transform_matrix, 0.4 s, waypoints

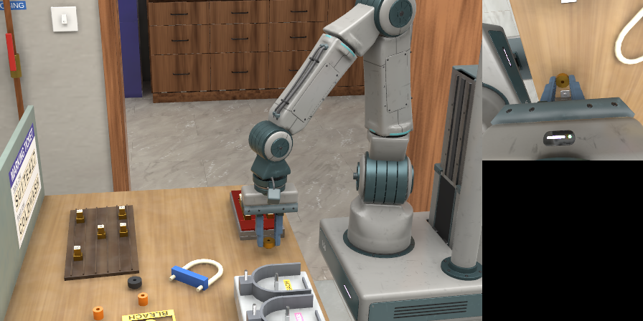R 341 96 35, 0 -1 -100, 100 -1 0, 25. Base. Camera 578 1313 737, -13 -91 -39, -99 14 0
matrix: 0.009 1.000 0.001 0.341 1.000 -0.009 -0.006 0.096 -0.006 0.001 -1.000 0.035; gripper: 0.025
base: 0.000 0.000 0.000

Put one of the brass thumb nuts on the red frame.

matrix: -0.462 0.887 -0.001 0.340 0.887 0.462 -0.006 0.078 -0.005 -0.004 -1.000 0.089; gripper: 0.016
